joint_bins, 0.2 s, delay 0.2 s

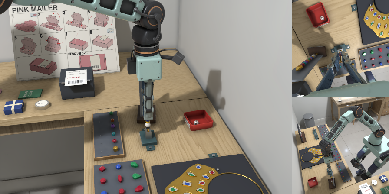R joints 16 42 35 80 -24 66 29, 597 58 102, -1 0 -100, -11 -99 0, 11. Torso joints 322. Base. Camera 404 -637 594, 22 82 -52, 96 -27 -2

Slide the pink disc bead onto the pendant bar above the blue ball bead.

128 128 128 128 128 128 128 38 128 128 128 128
